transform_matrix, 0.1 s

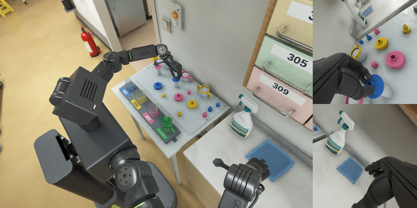R 376 -426 314, 0 0 -100, 100 0 0, 81, tips 13 -10 103, 18 89 104, 3 90 105, -11 90 102, -24 88 86. L 611 236 102, 0 0 -100, -33 94 0, 11, tips 13 -27 105, 20 -50 106, 5 -50 106, -8 -33 55, -18 -33 50. Base. Camera 101 -452 1009, 26 54 -80, 79 -60 -15
right matrix: 0.000 1.000 -0.002 0.376 1.000 0.000 0.001 -0.426 0.001 -0.002 -1.000 0.314; gripper: 0.081; thumb: 0.013 -0.010 0.103; index: 0.018 0.089 0.104; middle: 0.003 0.090 0.105; ring: -0.011 0.090 0.102; little: -0.024 0.088 0.086
left matrix: -0.943 -0.333 0.002 0.611 -0.333 0.943 0.001 0.236 -0.003 0.000 -1.000 0.102; gripper: 0.011; thumb: 0.013 -0.027 0.105; index: 0.020 -0.050 0.106; middle: 0.005 -0.050 0.106; ring: -0.008 -0.033 0.055; little: -0.018 -0.033 0.050
base: 0.000 0.000 0.000

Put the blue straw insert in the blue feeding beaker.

right matrix: 0.000 1.000 -0.001 0.376 1.000 0.000 0.000 -0.426 0.000 -0.001 -1.000 0.314
left matrix: -0.943 -0.332 0.003 0.611 -0.332 0.943 0.001 0.236 -0.003 0.000 -1.000 0.093; gripper: 0.005; thumb: 0.014 -0.033 0.103; index: 0.020 -0.046 0.105; middle: 0.005 -0.046 0.104; ring: -0.008 -0.034 0.054; little: -0.017 -0.033 0.050
